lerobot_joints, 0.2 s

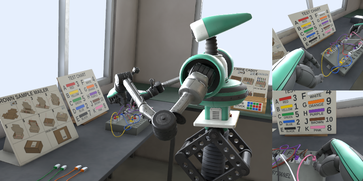R joints 61 75 -82 89 142 -21 -12, 534 -303 65, 6 72 -69, 99 -10 -2, 0, tips 13 38 123, 18 59 125, 6 44 64, -10 43 57, -22 42 52. L joints 25 50 -14 124 74 -72 27, 437 135 200, -18 -45 -87, -93 38 -1, 9, tips 15 -30 124, 15 -64 125, 6 -44 74, -10 -40 66, -21 -39 59. Torso joints 261. Base. Camera -196 1688 635, 33 -92 -21, -93 -35 6
{"right_j1.pos": 60.7, "right_j2.pos": 74.6, "right_j3.pos": -82.2, "right_j4.pos": 89.2, "right_j5.pos": 142.3, "right_j6.pos": -20.9, "right_j7.pos": -12.4, "right_grip.pos": 0, "right_thumb_x.pos": 12.9, "right_thumb_y.pos": 38.5, "right_thumb_z.pos": 122.6, "right_index_x.pos": 17.8, "right_index_y.pos": 59.5, "right_index_z.pos": 125.1, "right_middle_x.pos": 6.3, "right_middle_y.pos": 44.4, "right_middle_z.pos": 63.8, "right_ring_x.pos": -9.8, "right_ring_y.pos": 42.6, "right_ring_z.pos": 56.6, "right_little_x.pos": -21.9, "right_little_y.pos": 41.6, "right_little_z.pos": 51.7, "left_j1.pos": 24.6, "left_j2.pos": 50.1, "left_j3.pos": -13.8, "left_j4.pos": 123.9, "left_j5.pos": 73.5, "left_j6.pos": -72.1, "left_j7.pos": 27.1, "left_grip.pos": 9, "left_thumb_x.pos": 15.0, "left_thumb_y.pos": -29.8, "left_thumb_z.pos": 124.3, "left_index_x.pos": 15.4, "left_index_y.pos": -64.2, "left_index_z.pos": 125.2, "left_middle_x.pos": 6.1, "left_middle_y.pos": -43.5, "left_middle_z.pos": 74.4, "left_ring_x.pos": -9.6, "left_ring_y.pos": -40.1, "left_ring_z.pos": 65.9, "left_little_x.pos": -21.0, "left_little_y.pos": -38.9, "left_little_z.pos": 59.4, "t1.pos": 260.5, "forward.pos": 0.0, "left.pos": 0.0, "turn_left.pos": 0.0}

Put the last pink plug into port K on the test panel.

{"right_j1.pos": 60.0, "right_j2.pos": 73.9, "right_j3.pos": -81.8, "right_j4.pos": 88.4, "right_j5.pos": 142.8, "right_j6.pos": -20.7, "right_j7.pos": -13.2, "right_grip.pos": 1, "right_thumb_x.pos": 15.5, "right_thumb_y.pos": 57.8, "right_thumb_z.pos": 115.2, "right_index_x.pos": 19.4, "right_index_y.pos": 38.0, "right_index_z.pos": 116.1, "right_middle_x.pos": 6.3, "right_middle_y.pos": 44.9, "right_middle_z.pos": 63.4, "right_ring_x.pos": -10.2, "right_ring_y.pos": 42.3, "right_ring_z.pos": 56.5, "right_little_x.pos": -21.8, "right_little_y.pos": 41.6, "right_little_z.pos": 50.6, "left_j1.pos": 24.8, "left_j2.pos": 50.0, "left_j3.pos": -13.9, "left_j4.pos": 123.8, "left_j5.pos": 73.5, "left_j6.pos": -72.2, "left_j7.pos": 27.1, "left_grip.pos": 9, "left_thumb_x.pos": 15.1, "left_thumb_y.pos": -29.8, "left_thumb_z.pos": 124.3, "left_index_x.pos": 14.9, "left_index_y.pos": -64.5, "left_index_z.pos": 125.4, "left_middle_x.pos": 5.8, "left_middle_y.pos": -43.5, "left_middle_z.pos": 74.2, "left_ring_x.pos": -10.4, "left_ring_y.pos": -40.1, "left_ring_z.pos": 66.2, "left_little_x.pos": -20.7, "left_little_y.pos": -38.9, "left_little_z.pos": 58.9, "t1.pos": 260.5, "forward.pos": 0.0, "left.pos": -0.1, "turn_left.pos": 0.0}
